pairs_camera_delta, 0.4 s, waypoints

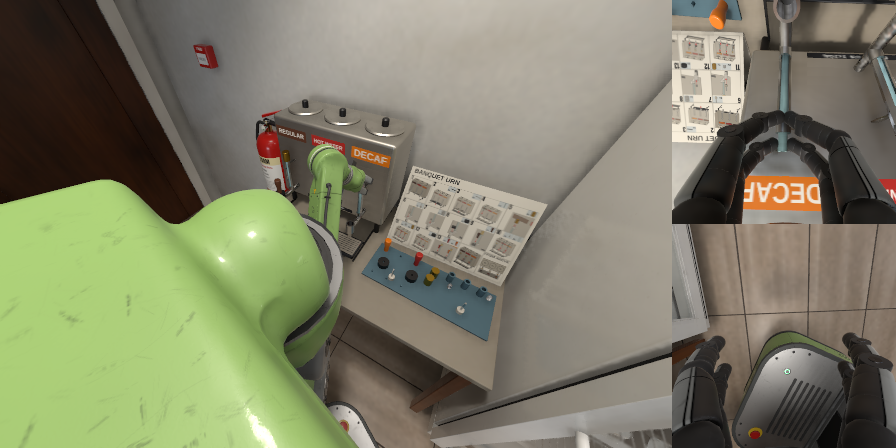R 288 874 639, 5 79 61, -52 54 -66, 126, tips 18 -74 147, 18 74 147, -18 74 147, -18 -74 147. L 76 -128 779, 38 3 92, -86 -37 36, 0, tips 18 6 146, 18 -7 146, -18 -13 147, -18 11 147. Base. Head 58 46. Camera 1503, 0 -70 -72

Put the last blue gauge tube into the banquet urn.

R: position x=+0 y=+1 z=-1 rotation rx=-0.3 ry=+0.0 rz=+0.5 thumb thumb_x=+0 thumb_y=+0 thumb_z=+0 index index_x=+0 index_y=+0 index_z=+0 middle middle_x=+0 middle_y=+0 middle_z=+0 ring ring_x=+0 ring_y=+0 ring_z=+0 | L: position x=-1 y=+3 z=+2 thumb thumb_x=+0 thumb_y=+2 thumb_z=+0 index index_x=+0 index_y=-1 index_z=-1 middle middle_x=+0 middle_y=+2 middle_z=-1 ring ring_x=+0 ring_y=-2 ring_z=-2 | base forward=+0 left=+0 turn_left=+0.0
